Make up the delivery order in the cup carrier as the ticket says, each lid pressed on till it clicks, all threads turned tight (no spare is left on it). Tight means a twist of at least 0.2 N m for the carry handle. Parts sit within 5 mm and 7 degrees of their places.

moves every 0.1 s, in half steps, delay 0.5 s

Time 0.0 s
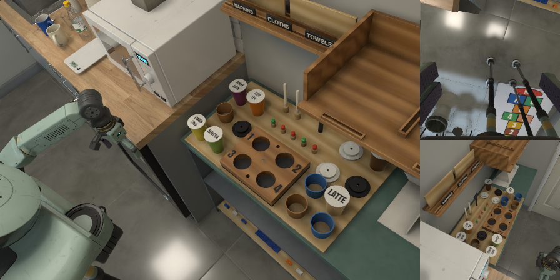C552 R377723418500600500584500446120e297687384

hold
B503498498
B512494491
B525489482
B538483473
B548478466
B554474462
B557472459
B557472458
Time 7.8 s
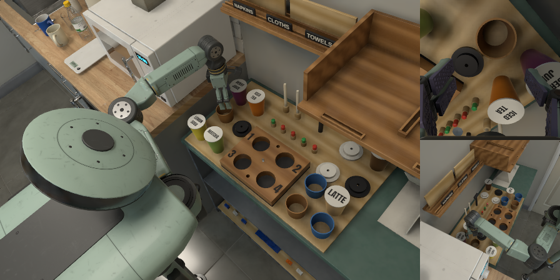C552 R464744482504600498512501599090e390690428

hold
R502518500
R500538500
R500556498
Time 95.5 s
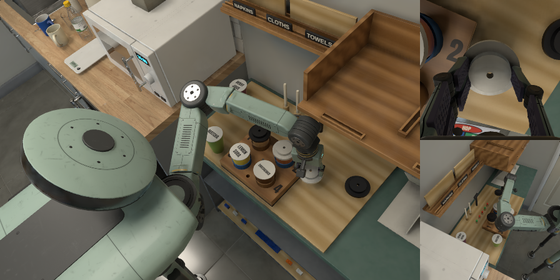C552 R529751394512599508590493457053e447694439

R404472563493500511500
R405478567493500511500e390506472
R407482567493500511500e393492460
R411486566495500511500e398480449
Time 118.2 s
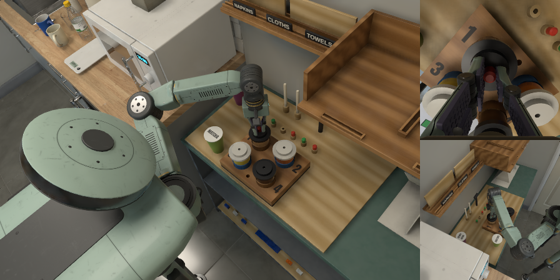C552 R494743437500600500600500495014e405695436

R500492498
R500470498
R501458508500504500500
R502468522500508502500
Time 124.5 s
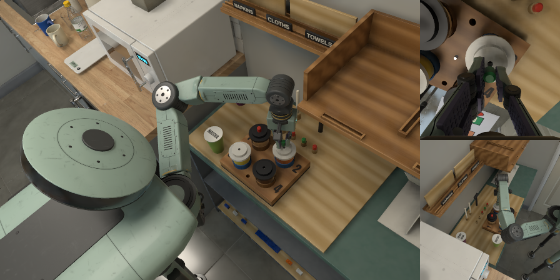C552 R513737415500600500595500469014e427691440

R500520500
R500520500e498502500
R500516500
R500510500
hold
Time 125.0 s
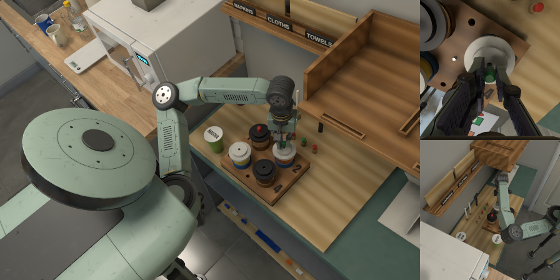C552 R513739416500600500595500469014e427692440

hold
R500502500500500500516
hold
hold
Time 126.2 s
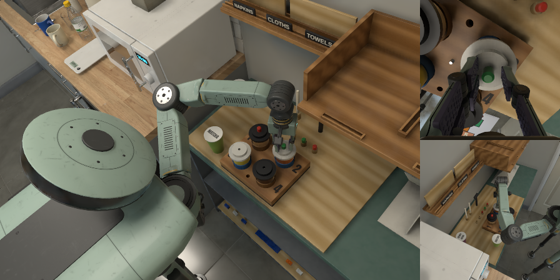C552 R513743415500600500595500469030e427693440

R517516560500474502500
R522530568500470500500
R524536566502466500500
R523540560502466500500
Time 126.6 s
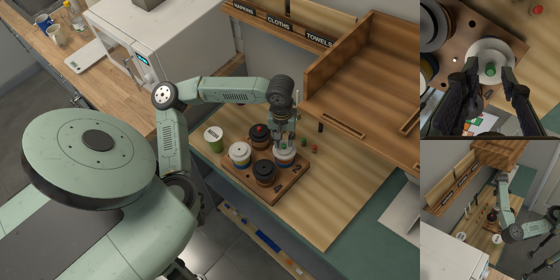C552 R513737417500600500595500470030e427691439

R524544554502466500500
R524546550500466498500
R523546548500464498500
R521546542502468498500
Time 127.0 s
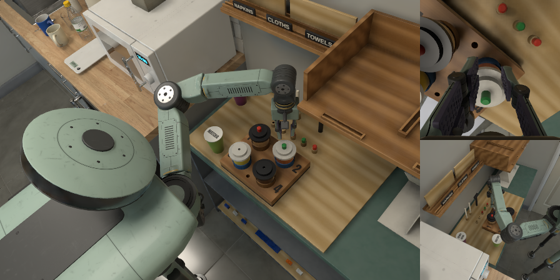C552 R517741429500600499599500488030e428692440

R516546530502474500500
R510540519502484500500
R505530509
R502516504
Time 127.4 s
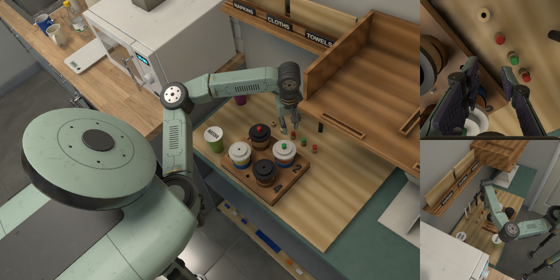C552 R522750440500600499599501513030e432695441

R500506500500500498500
hold
hold
hold
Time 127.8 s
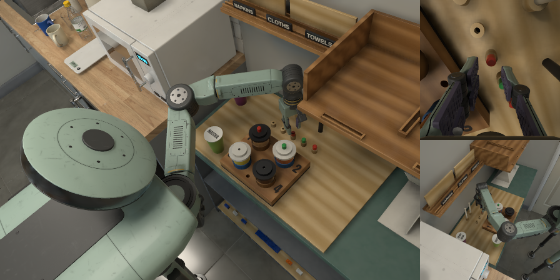C552 R525759446499600500596501529030e435699442

R502516500
R502534502
R500544502
R500540502
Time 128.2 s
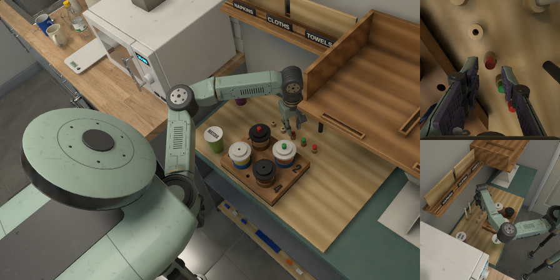C552 R525760446500600500596500529030e435701442

R500524500
R500510498
hold
R500500500500500500482
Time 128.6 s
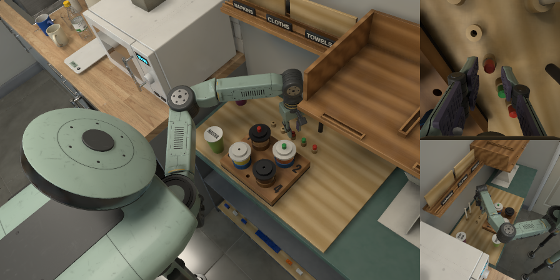C552 R525764446500600500596500529030e435702443

hold
hold
hold
hold
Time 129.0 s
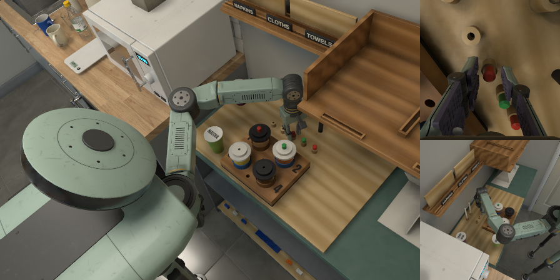C552 R525769446500600500596500529030e435705443

hold
hold
hold
R500486500500500500493
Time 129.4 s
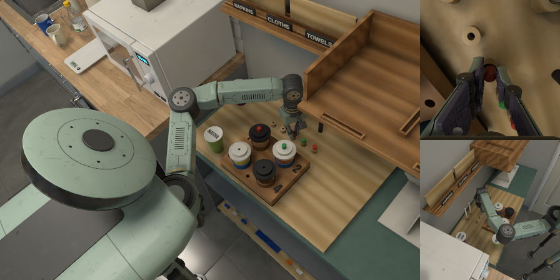C552 R525769446500600500596500529015e435705443

R500470500500500500493
R496454496500502500493
R487448489500504500500
R473438475500508500500
R460430462500512500500
R448428453500516502500
R440428448500518502500
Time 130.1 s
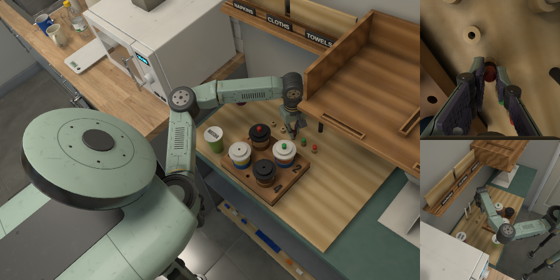C552 R526766446500600500596500529015e435703443

R434438449498518502500
R426448452498516500500
R414458453498516500500
R405466456498516502500
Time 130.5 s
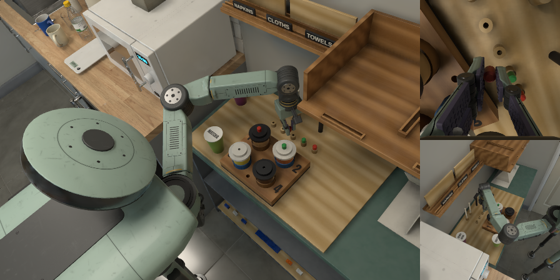C552 R520754442501600500597499524014e430697442

R399474461498514502500
R395480465498514502500
R408488470498514502500e418512467
R423496476498512502500
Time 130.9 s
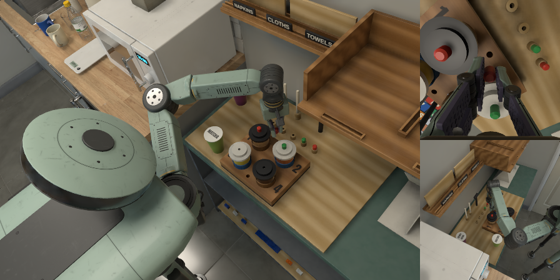C552 R507740431501600501599499511014e417691438

R450506486
R469512491498504502500
R487516495498502502500
R496518498
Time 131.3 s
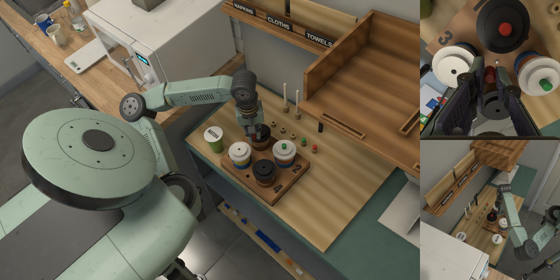C552 R487734423501600501600499501014e398692433

R500512500
hold
hold
R502508500
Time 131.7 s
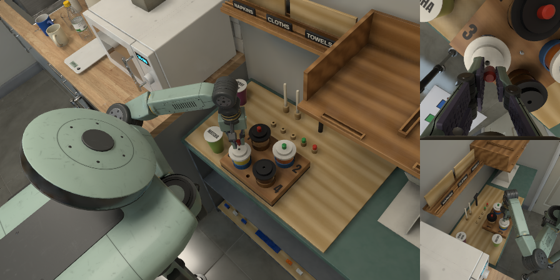C552 R475735420501600500600499495014e387695428

R502516500
R502522500
R500522500
R500520500
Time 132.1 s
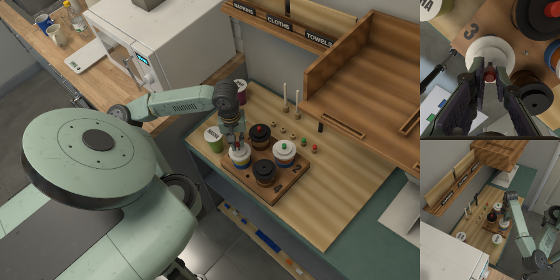C552 R474737420500600500600500495014e387696428

R500516500
R500510500
hold
hold
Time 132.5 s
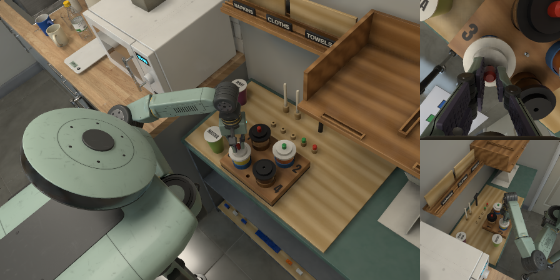C552 R475740420500600500600500495014e387697429

R500504500500500500516
hold
hold
hold
hold
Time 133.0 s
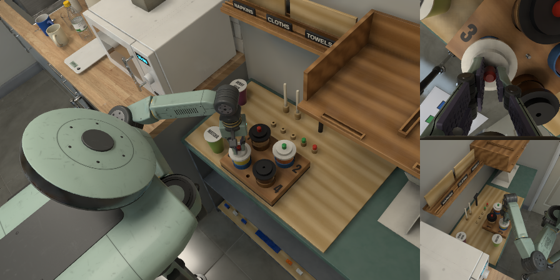C552 R475743420500600500600500495014e386699429

hold
R498492500
R498470500
R511456505500498500500
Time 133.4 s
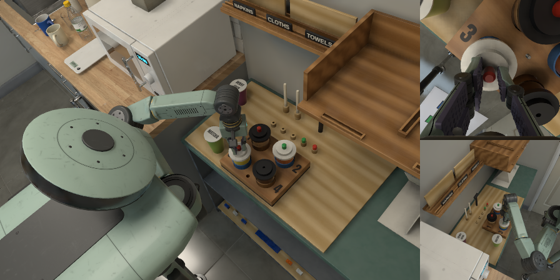C552 R475743420500600500600500495023e386699429

R531460509500494500500
R558476518500490502500
R583492525500484502500
R600506531500480500500e594468528
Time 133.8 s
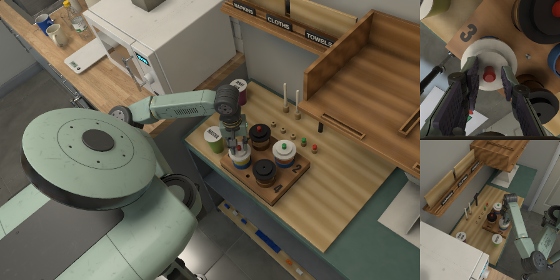C552 R475742420500600500600500495030e386699429

R602516533500480500500e593476526
R601524535500482500500
R601528537502482498500
R599536537502482498500
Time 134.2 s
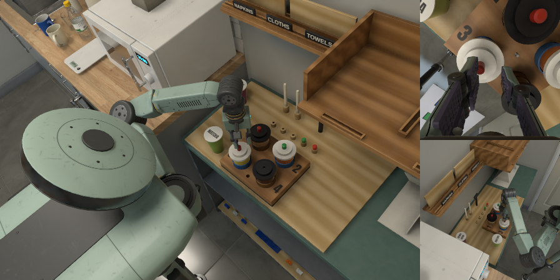C552 R480735422500600500600500499030e393693431

R597542535502482498500
R592550530502480498500
R591558522502478496500
R578562515502478496500
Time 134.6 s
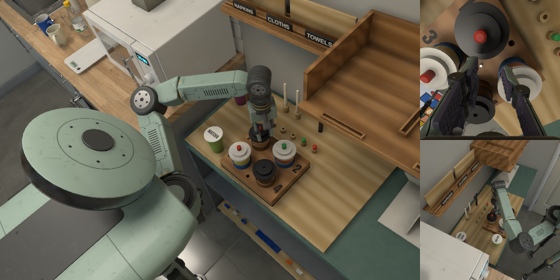C552 R501737428498600499599502512030e413688436

R557562508502482498500
R530550503502490498500
R512534501502496498500
R502520500
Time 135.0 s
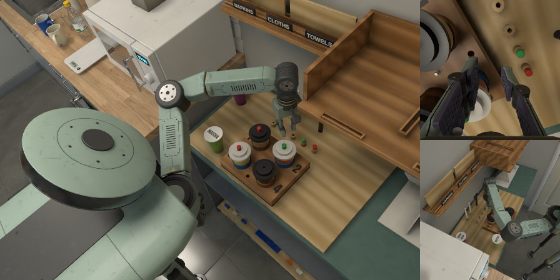C552 R521746435498600499597502525030e432691440

hold
hold
hold
hold
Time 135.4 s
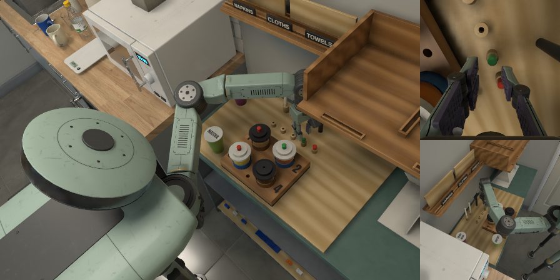C552 R533757437499600499593501537030e443696441

hold
R500516502
R500534504
R500544504
R500540502
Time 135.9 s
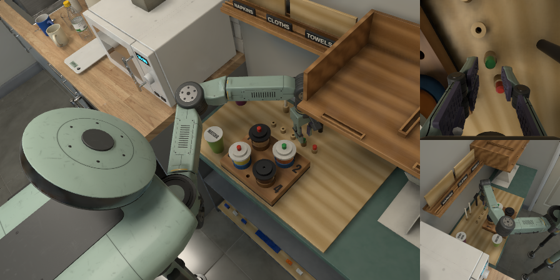C552 R534760437500600500593500537030e443698441

R500526500
R500510500
hold
R500500500500500500481
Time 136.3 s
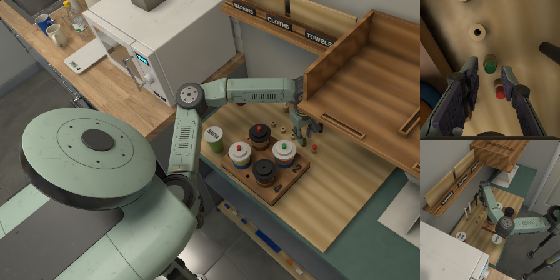C552 R534764437500600500593500537030e443699441

hold
hold
hold
hold
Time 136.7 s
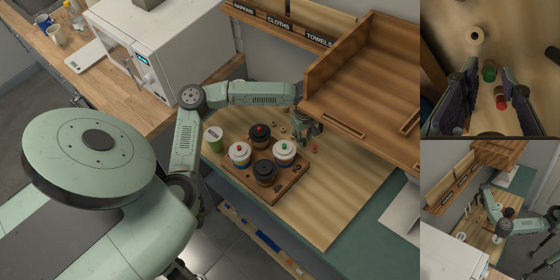C552 R534769437500600500593500537030e444702442

hold
hold
hold
R500484500500500500490
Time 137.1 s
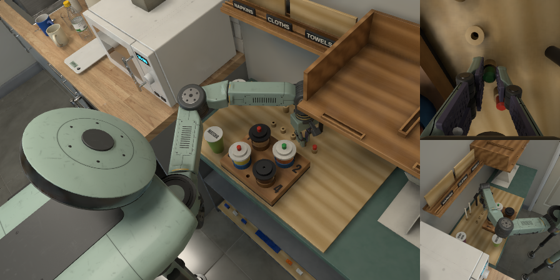C552 R534769437500600500593500537015e444702442

R498466500
R490442497500504500500
R477424491500508500500
R462412482502516500500
R447410474500520502500
R435418463500524502500
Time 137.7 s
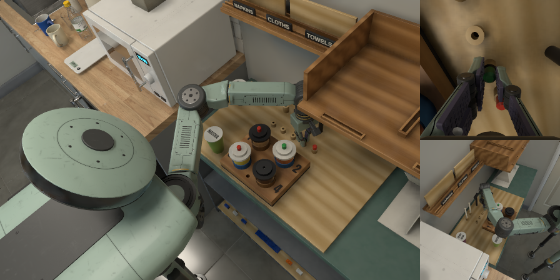C552 R534768437500600500593500537014e444701442

R430428454500524502500
R427442440500524502500
R426454430498522504500
R429470420496520502500
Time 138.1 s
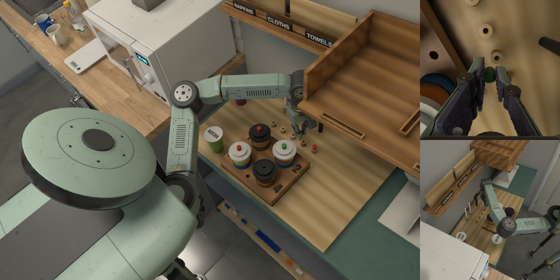C552 R529753435501600501595499532014e439694441

R432482413496518502500
R435490409498518500500e456492487
R440496410498518500500e464494488
R454506431496514502500e475502495
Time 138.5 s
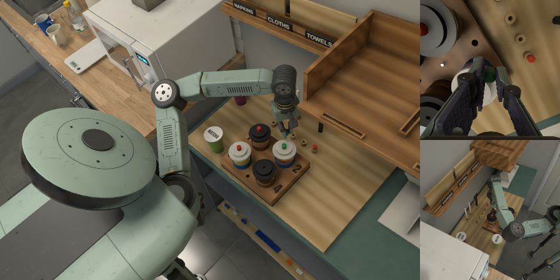C552 R515738426501600502599499516014e426687438

R471516453496508502500
R485522476496504500500
R495520489
R500512498
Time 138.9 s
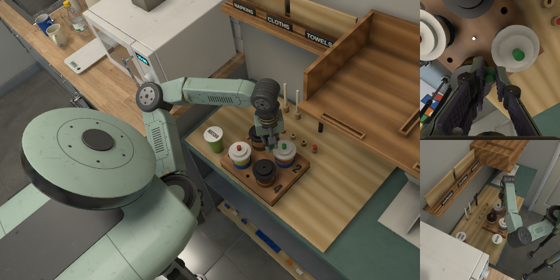C552 R501733409501600502600499502014e415684435

hold
hold
hold
R500508502
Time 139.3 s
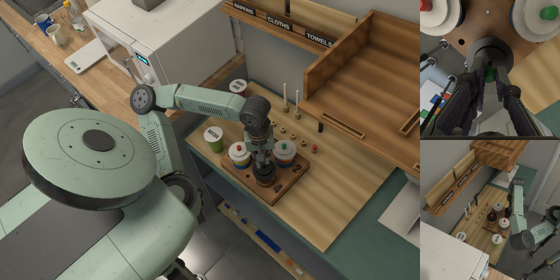C552 R494736398500600500600500495014e412685435

R502514502
R502520502
R500520500
R500520500
R500516500
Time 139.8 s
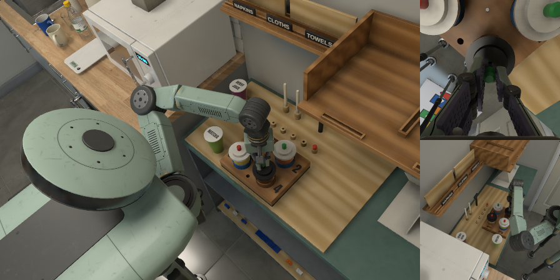C552 R494737398500600500600500495014e412686435

R500510500
hold
hold
R500502500500500500516
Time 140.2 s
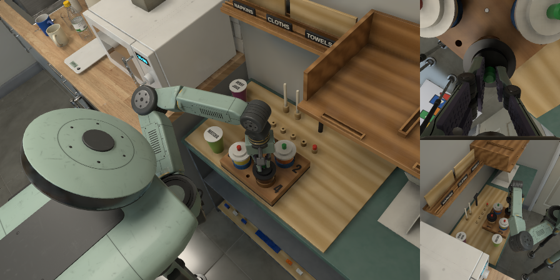C552 R494741398500600500600500495014e412688436

hold
hold
hold
hold
